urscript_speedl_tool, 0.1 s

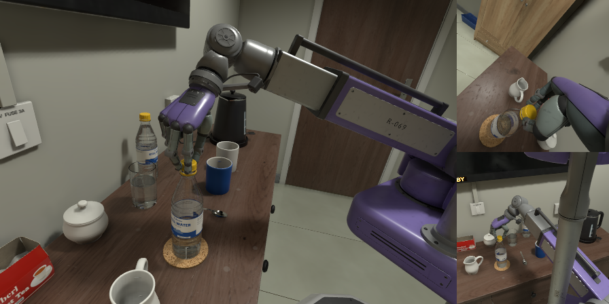R -56 214 409, -6 100 -2, -42 -4 -90, 22, tips 15 26 121, 24 63 123, 5 64 123, -8 28 65, -17 31 57. Camera 1240, 4 42 91, 100 -8 0

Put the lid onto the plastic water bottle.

speedl(in_tool([0.000, -0.001, 0.006, 0.02, -0.03, 0.70]), a=5)
rq_move(233)
set_thumb([-0.003, 0.012, -0.002])
set_index([0.000, 0.000, 0.000])
set_middle([0.000, 0.000, 0.000])
set_ring([0.000, 0.000, 0.000])
set_little([0.000, 0.000, 0.000])
